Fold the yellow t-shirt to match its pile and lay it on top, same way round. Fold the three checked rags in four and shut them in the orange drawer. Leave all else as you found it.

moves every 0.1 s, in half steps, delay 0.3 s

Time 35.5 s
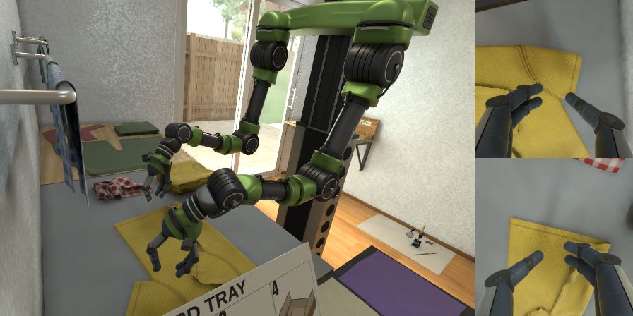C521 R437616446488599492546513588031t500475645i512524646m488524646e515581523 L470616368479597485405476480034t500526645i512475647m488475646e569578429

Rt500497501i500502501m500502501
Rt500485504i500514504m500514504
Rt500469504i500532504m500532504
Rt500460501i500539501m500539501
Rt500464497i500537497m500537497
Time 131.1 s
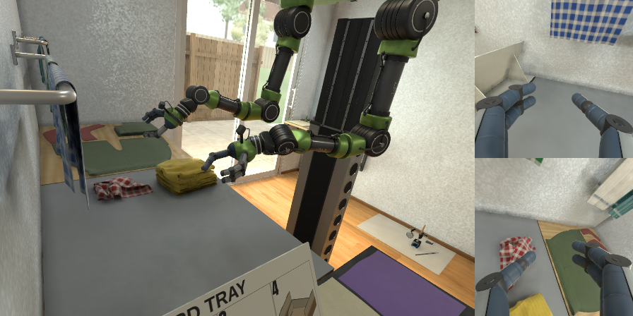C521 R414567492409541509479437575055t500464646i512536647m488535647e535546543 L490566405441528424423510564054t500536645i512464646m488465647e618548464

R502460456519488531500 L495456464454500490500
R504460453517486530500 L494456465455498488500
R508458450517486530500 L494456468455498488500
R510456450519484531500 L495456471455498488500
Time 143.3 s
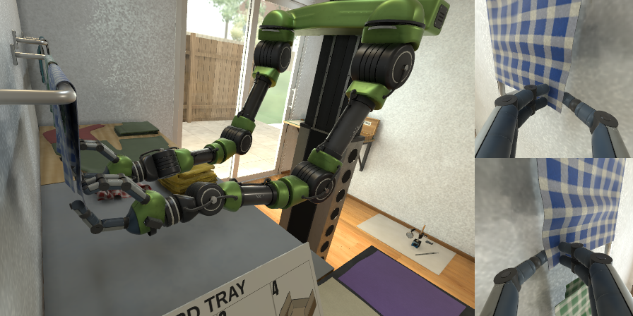C521 R406560389432447450543415531010t500487646i512514647m488514647e504571492 L441558344432447450457585469015t500517645i512486647m488485646e562574420

Rt500505500i500495500m500494500 Lt500496500i500505500m500505500
Rt500505500i500495500m500494500 Lt500496500i500505500m500505500
Rt500506500i500494500m500494500 Lt500496500i500505500m500505500
Rt500507499i500493499m500493499 Lt500496500i500505500m500505500
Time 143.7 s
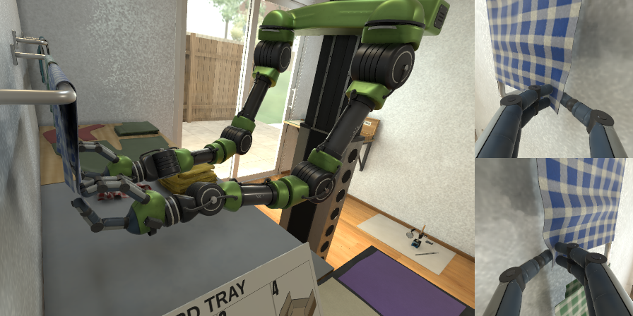C521 R406560389432447450543415531000t500492646i512509647m488508647e504571492 L441558344432447450457585469005t500513645i512492647m488489646e562574420

Rt500502499i500492499 Lt500496500i500505500m500505500
Rt500515492i500488494m500486494 Lt500496500i500505500m500505500
Rt500527484i500479489m500477488 Lt500495500m500506500
Rt500536475i500472483m500471482 Lt500494498i500507497m500506498
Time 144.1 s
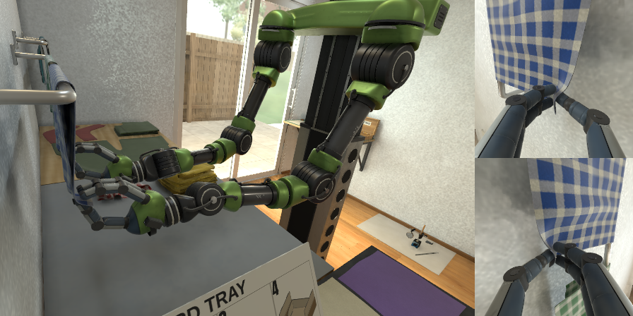C521 R406560389432447450543415531000t500492648i512507648m488507649e504571492 L441558344432447450457585469000t500510646i512495647m488494647e562574420

Rt500535476 Lt500481490i500517491m500516492
Ri500473484m500474484 Lt500470481i500526485m500525486
Lt500467478i500528483m500527484
hold
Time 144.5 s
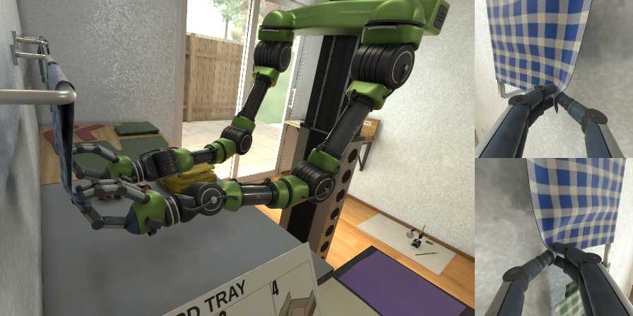C521 R406560389432447450543415531000t500494646i512506648m488500646e504571492 L441557344432447450457585469000t500509646i512497648m488496648e562574420

hold
hold
Li500523485
hold
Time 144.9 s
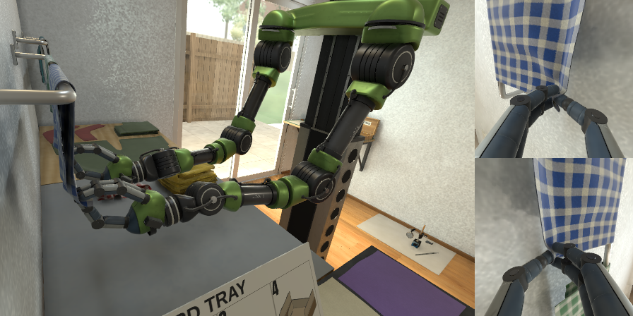C521 R406560389432447450543415531000t500494646i512506647m488500646e504571492 L441558344432447450457585469000t500507645i512501646m488496647e562574420

hold
hold
hold
hold
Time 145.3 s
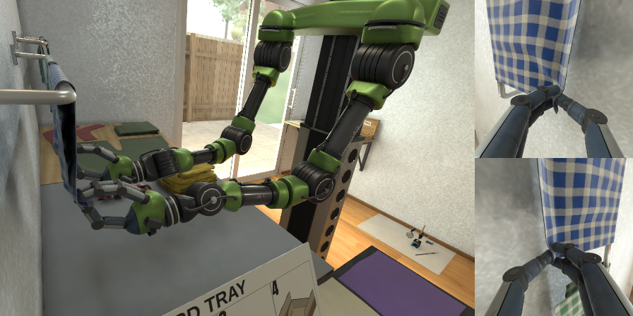C521 R406560389432447450543415531000t500494646i512506647m488500646e504571492 L441557344432447450457585469000t500507645i512501646m488496647e562574420

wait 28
R504496505 L503498502
R515494514501500498500 L514496511501498498500
R528490523 L527494521
R539486532502500497500 L537492531502498497500
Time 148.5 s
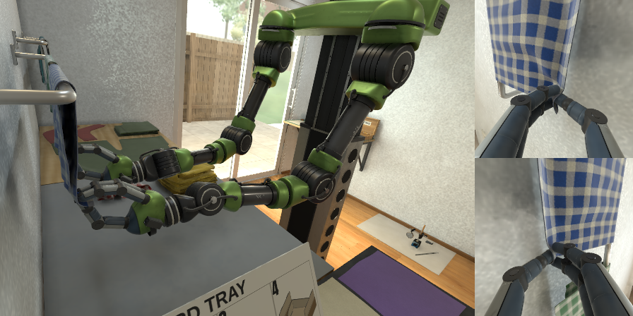C521 R406560389432447450543415531000t500494646i512506648m488500646e504571492 L441558344432447450457585469000t500507645i512501646m488496647e562574420

R544482535 L544492532502500497500
R546482536500500496500 L544492532502500497500
R545484533500500496500 L544492532502500497500
R542480531502500497500 L540488530502500497500
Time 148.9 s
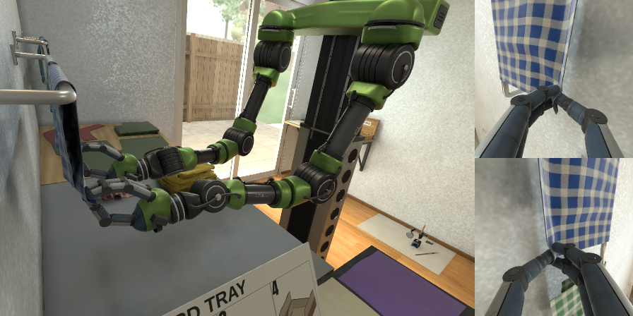C521 R411559393431448449542414530000t500494646i512506648m488500646e509574497 L444557347431448449459586469000t500507645i512501646m488496647e567576424

R539476532502500497500 L540480530502500497500
R537472531502500497500 L539474529502500497500
R539472532502500497500 L539472529502500497500
R540470530502500497500 L539470529502500497500
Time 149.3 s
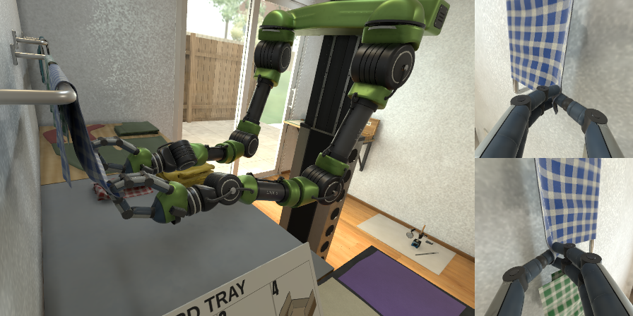C521 R418556398430451448539413529000t500494646i512506648m488500646e514577503 L451556352430451448461587471000t500507645i512501646m488496647e574579428

R539470529502500497500 L539470529502500497500
R539472529502500497500 L539472529502500497500
R537472531502500497500 L539470529502500497500
R537472531502500497500 L539472529502500497500
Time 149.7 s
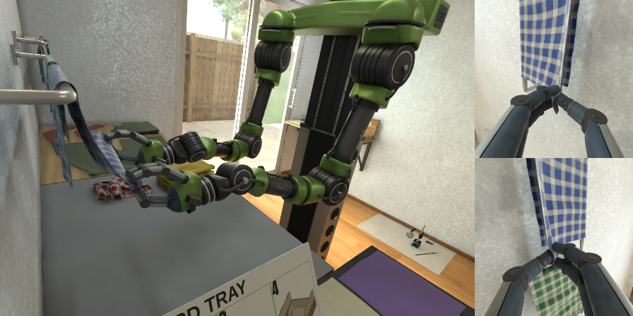C521 R424551403429453448537412528000t500494646i512506648m488500646e518579508 L458551357429453448463588472000t500507645i512501646m488496647e580581431

R539470529502500497500 L539470529502498497500
R539472529503500495500 L540472530503498495500
R539470529 L539470529
R537472531502500497500 L539472529502500497500
